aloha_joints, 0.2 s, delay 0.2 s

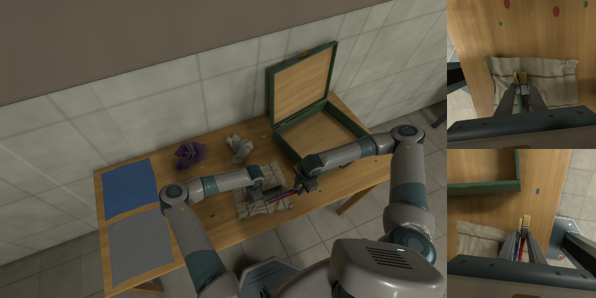R joints 85 51 -109 129 72 -74 -9, 450 -241 62, 0 0 -100, -100 0 0, 29. L joints 80 14 -104 103 76 -77 1, 510 -9 27, -1 1 -100, 100 0 -1, 33. Torso joints 743. Base. Camera 139 231 1168, 52 -16 -84, -36 -93 -4
[1.391, 0.253, -1.814, 1.801, 1.333, -1.343, 0.026, 0.26, 1.490, 0.885, -1.908, 2.248, 1.264, -1.299, -0.150, 0.23, 0.743, 0.000, 0.000, 0.000]

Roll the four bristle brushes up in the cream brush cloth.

[1.373, 0.249, -1.822, 1.787, 1.313, -1.331, 0.021, 0.22, 1.486, 0.858, -1.899, 2.229, 1.270, -1.299, -0.142, 0.18, 0.743, 0.000, 0.000, 0.000]
